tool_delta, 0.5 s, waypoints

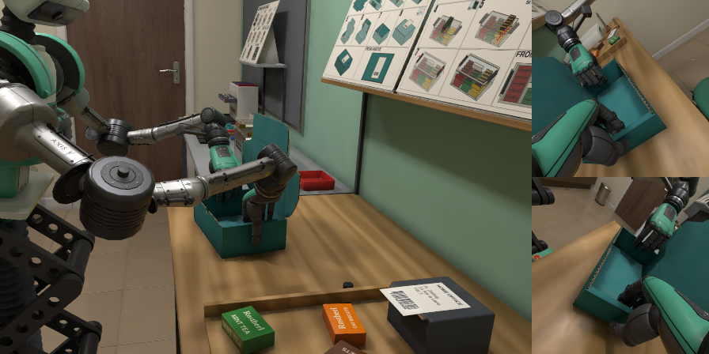R -15 415 948, 1 100 0, -30 0 96, 20, tips 15 29 124, 21 65 125, 4 64 125, -12 65 121, -28 67 109. L -110 397 1163, 1 100 0, -40 0 92, 4, tips 15 -38 123, 21 -56 126, 4 -57 125, -13 -57 121, -27 -59 109. Base. Camera 459, 1 28 96, 100 -3 0

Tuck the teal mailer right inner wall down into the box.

R503500442500500500499t500501500i500500500m500500500r500501500l500500501 L501502505499500500496t504475489i499516493m501509496r501504498l500500500 B500500500
